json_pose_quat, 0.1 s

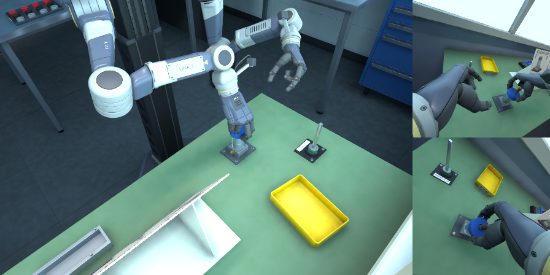R 473 -18 110, -17 2 -98, 98 -14 -17, 47, tips 16 15 125, 24 77 126, 6 77 125, -9 40 60, -21 40 54. L 472 172 184, 0 -82 -58, -100 0 0, 38, tips 15 -10 125, 15 -83 125, 6 -43 74, -10 -40 66, -21 -40 60. Base. Camera 907 -473 751, -55 41 -73, 66 75 -7
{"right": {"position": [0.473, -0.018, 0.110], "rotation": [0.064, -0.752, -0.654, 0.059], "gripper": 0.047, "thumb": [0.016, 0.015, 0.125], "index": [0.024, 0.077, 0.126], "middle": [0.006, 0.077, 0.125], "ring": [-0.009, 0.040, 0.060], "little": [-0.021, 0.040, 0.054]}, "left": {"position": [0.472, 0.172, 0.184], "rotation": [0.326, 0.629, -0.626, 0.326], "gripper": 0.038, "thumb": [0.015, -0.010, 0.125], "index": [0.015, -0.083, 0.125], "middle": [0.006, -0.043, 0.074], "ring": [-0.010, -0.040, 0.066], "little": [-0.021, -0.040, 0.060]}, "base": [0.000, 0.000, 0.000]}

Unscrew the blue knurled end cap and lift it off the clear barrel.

{"right": {"position": [0.472, -0.017, 0.110], "rotation": [0.052, -0.598, -0.797, 0.071], "gripper": 0.032, "thumb": [0.018, 0.050, 0.115], "index": [0.022, 0.060, 0.122], "middle": [0.006, 0.061, 0.120], "ring": [-0.010, 0.040, 0.058], "little": [-0.021, 0.040, 0.053]}, "left": {"middle": [0.006, -0.043, 0.075]}}
